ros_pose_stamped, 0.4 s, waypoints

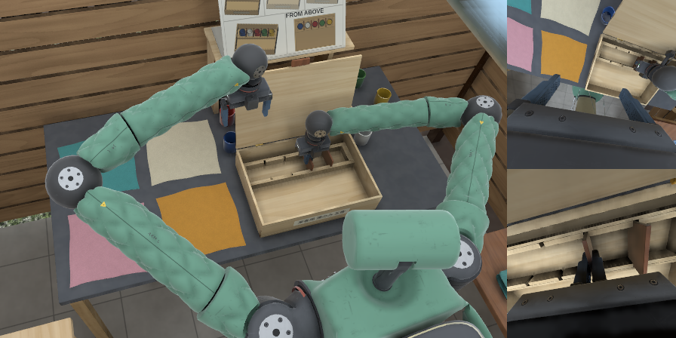R 650 -169 45, 0 0 -100, -6 -100 0, 5. L 634 100 404, 0 0 -100, 0 -100 0, 110. Base. Camera -169 453 1450, 50 -25 -83, -35 -93 7
right_pose: {position: {x: 0.6499, y: -0.1687, z: 0.0453}, orientation: {x: 1.000, y: -0.031, z: 0.002, w: 0.001}}
right_gripper: {position: 0.0050}
left_pose: {position: {x: 0.6336, y: 0.1004, z: 0.4042}, orientation: {x: -1.000, y: 0.000, z: 0.001, w: 0.000}}
left_gripper: {position: 0.1100}
base: {forward: 0.0000, left: 0.0000, turn_left: 0.000}

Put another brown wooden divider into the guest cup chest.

right_pose: {position: {x: 0.6501, y: -0.1687, z: 0.0454}, orientation: {x: 1.000, y: -0.030, z: 0.001, w: 0.001}}
right_gripper: {position: 0.0300}
left_pose: {position: {x: 0.6340, y: 0.1003, z: 0.4043}, orientation: {x: -1.000, y: 0.000, z: 0.001, w: 0.000}}
base: {forward: 0.0001, left: 0.0000, turn_left: 0.000}
